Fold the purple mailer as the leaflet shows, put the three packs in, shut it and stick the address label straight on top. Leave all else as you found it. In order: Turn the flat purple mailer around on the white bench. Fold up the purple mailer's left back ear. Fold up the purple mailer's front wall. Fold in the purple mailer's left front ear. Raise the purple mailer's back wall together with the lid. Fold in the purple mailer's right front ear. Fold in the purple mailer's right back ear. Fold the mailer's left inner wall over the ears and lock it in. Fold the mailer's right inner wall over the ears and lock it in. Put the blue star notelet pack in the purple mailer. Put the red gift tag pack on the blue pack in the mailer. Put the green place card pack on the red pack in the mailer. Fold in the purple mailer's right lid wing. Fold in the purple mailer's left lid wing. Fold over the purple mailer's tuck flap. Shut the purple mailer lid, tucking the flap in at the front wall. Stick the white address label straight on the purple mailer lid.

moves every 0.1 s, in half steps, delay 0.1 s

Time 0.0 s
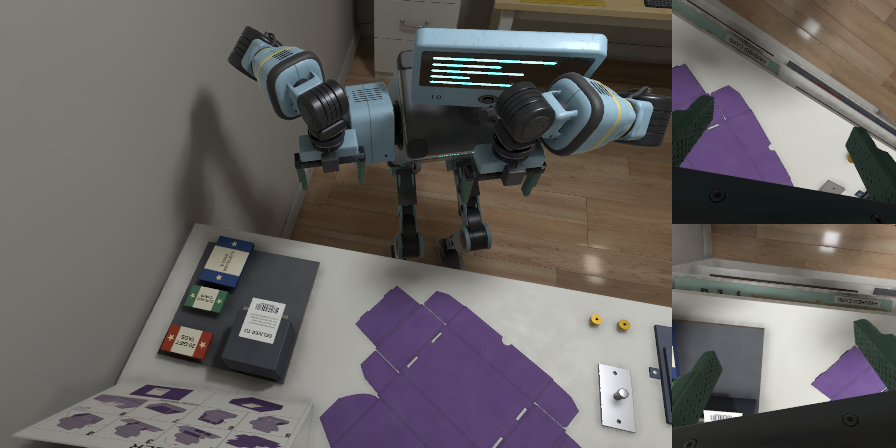C557 R481696404500600500599500510110e440660467 L560690387500600500600500509110e627666410

hold
B499501495
B498503482
B496506464
B494509448
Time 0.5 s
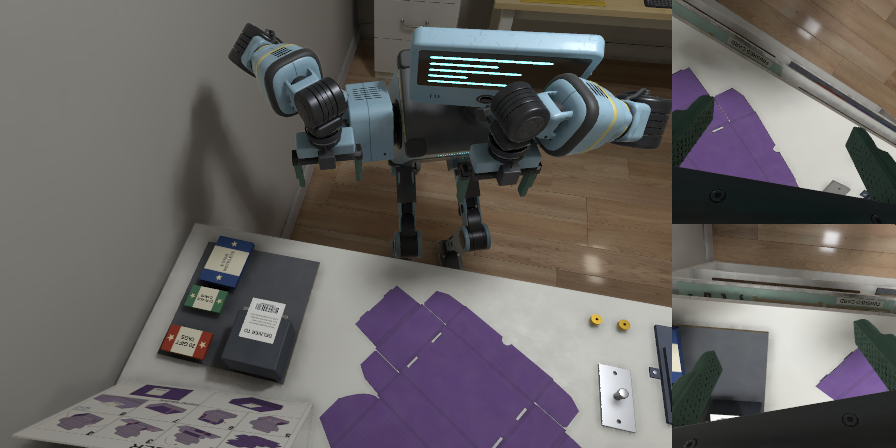C557 R478696407500600500600500507110e440660470 L557690387500600500600500506110e626666409

B493511438
B492512434
B493511435
B493510441
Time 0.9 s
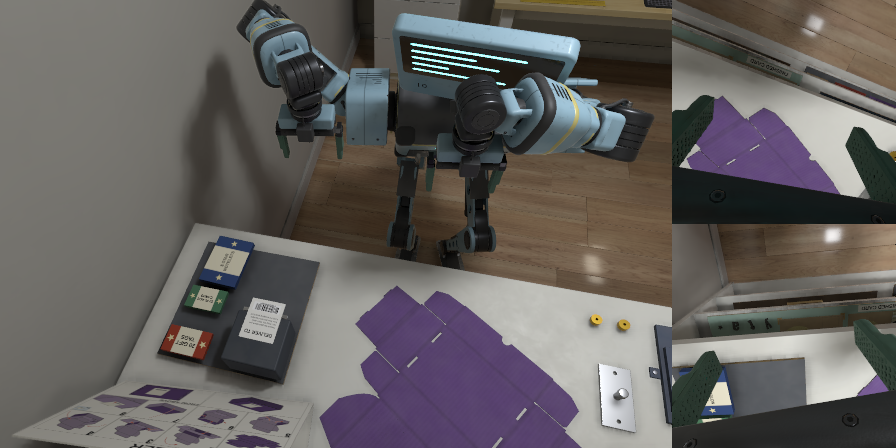C557 R468696428500600500599500488110e442660494 L542690393500600500599500487110e615666403

B495508454
B496506469
hold
hold
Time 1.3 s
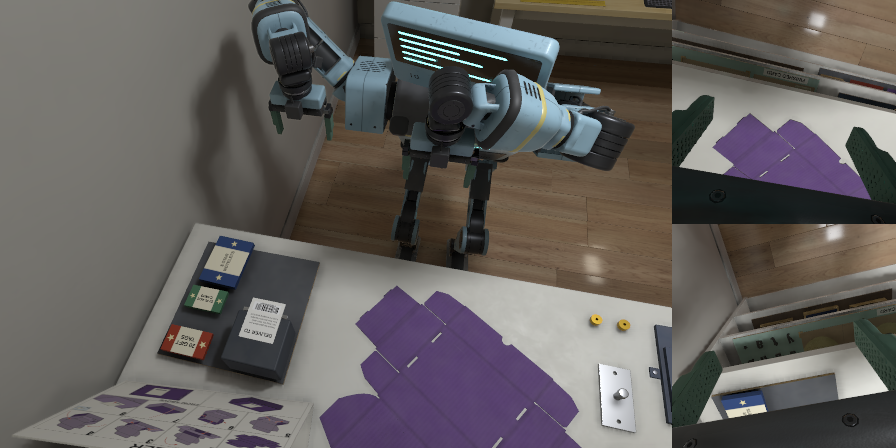C557 R464696442500600499597500476110e447660514 L533690399500600500597500475110e604666398

hold
hold
hold
hold
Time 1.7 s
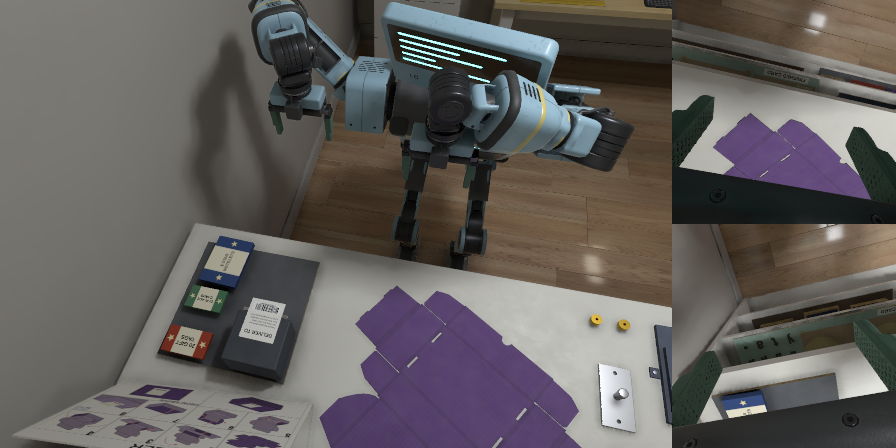C557 R464696441500600500597500476110e447660514 L533690398500600500597500475110e604666398

hold
hold
R501492502e482508492 L501492502e495502496
R501478502e465508487 L501476502e489500492
R498464501e465496485 L499462503e488488495
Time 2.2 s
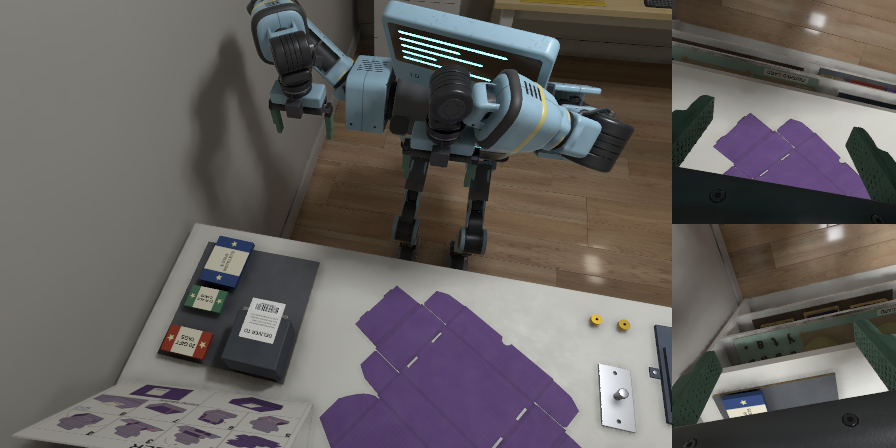C557 R464694442500600500597500476110e445660513 L534688399500600500597500475110e604666398

R501452502498500501500e473482485 L499454503e490472503
R501446502e482474487 L501448502498500501500e494460510
R500454500e488470491 L500454500e497458511
R499456498e492468493 L500456500e500456512
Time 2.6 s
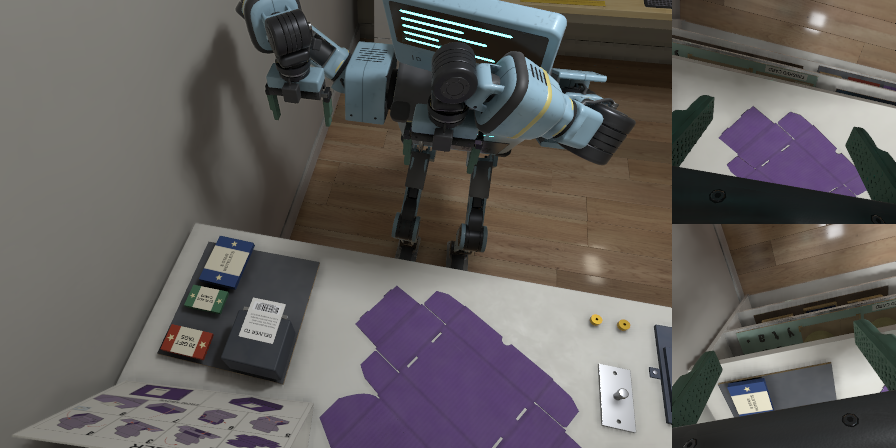C557 R464684442500600499597500476110e440657510 L534678399499600499597501476110e602661399

R500462500e494468497 L500462500e500460509
R500462500e495468496 L500462500e499462507
R500464500e495468496 L499464498e499462507
R500462500e496466497 L499462498e498460508
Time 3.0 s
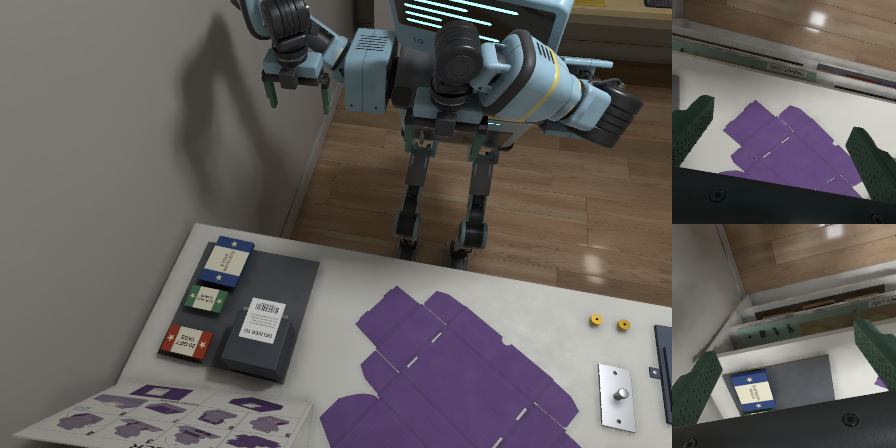C557 R464675442500600499597500476110e438650509 L533669399499600499597501476110e602652401

R499458498e498464496 L500458500e499458510
R501460497e497466495 L502462499e499462507
R501466497e494468494 L501466497e498464505
R499476498502500499500e491472496 L499476498502500499500e501468502
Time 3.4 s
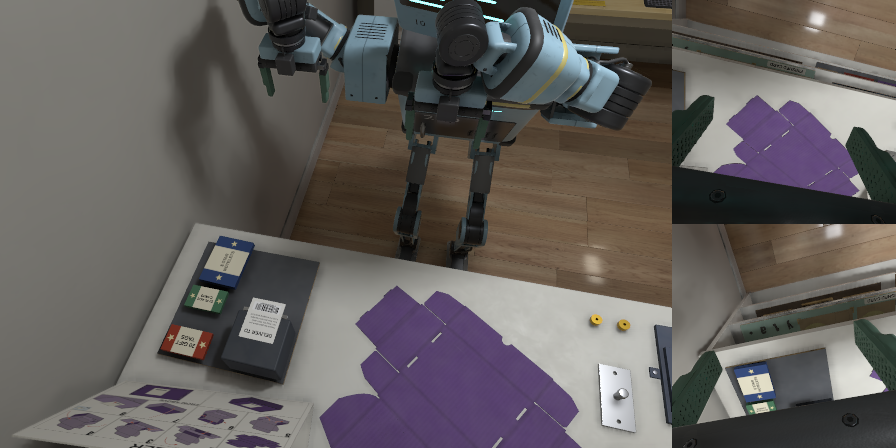C557 R464667442500600499597500476110e438643508 L534661399499600499597500475110e602644403

Re491486496 L499488498e502480499
L499500498
R500500500
hold
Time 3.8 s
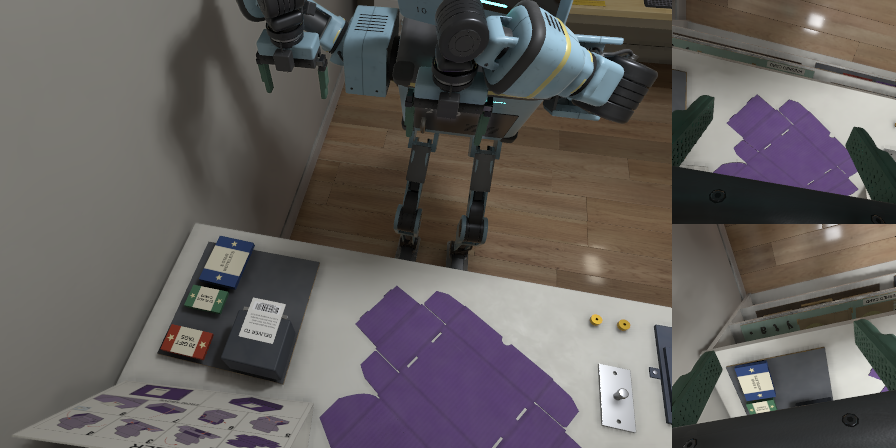C557 R464665442500600500597500477110e436640507 L533659398500600500597500475110e602640402

hold
E500501
L500498500 E501514
E502538
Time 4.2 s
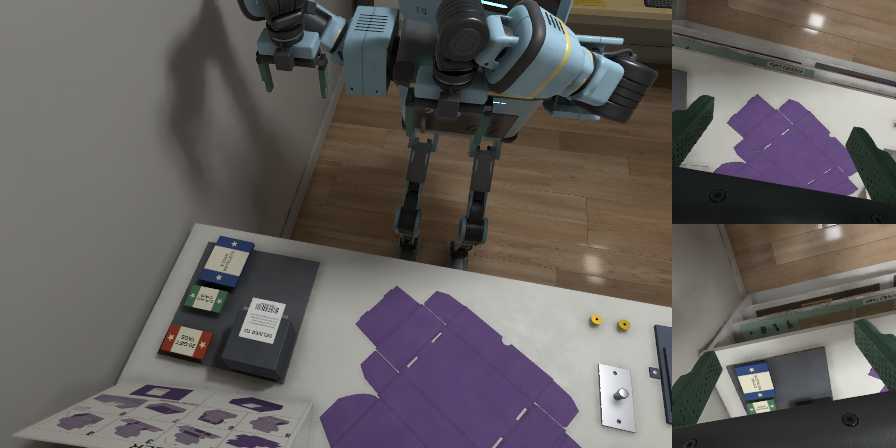C557 R464665442500600500597500477110e436639507 L533659398500600500597500475110e602640402

E503562
E503569
E502554
hold
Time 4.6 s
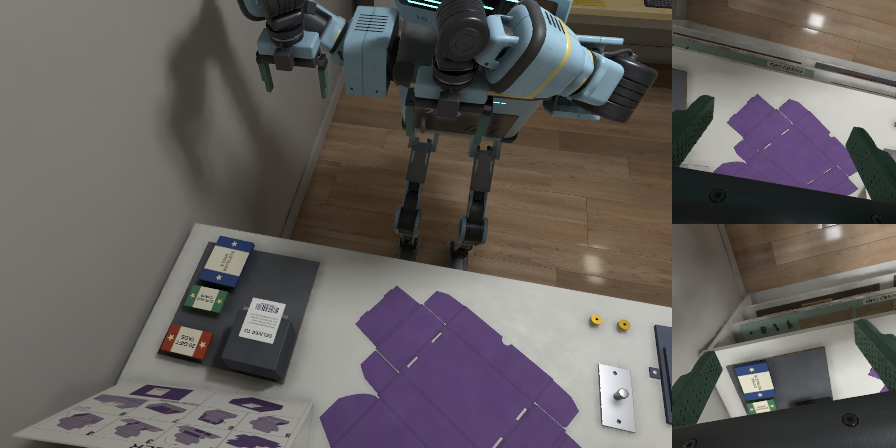C557 R464665442500600500597500477110e436639507 L533658398500600500597500475110e602640403

hold
hold
hold
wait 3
B500503500
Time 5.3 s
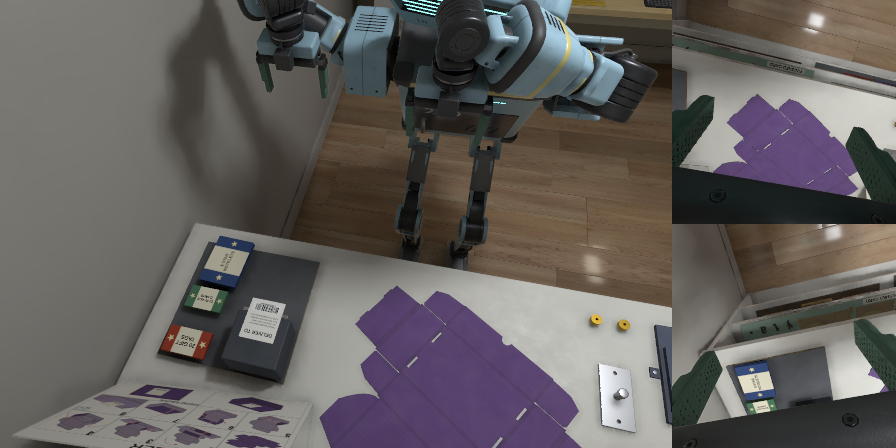C557 R464665442500600500597500477110e436639507 L533658398500600500597500475110e602640403

B500511500
B500519500
B500523499
B500521499
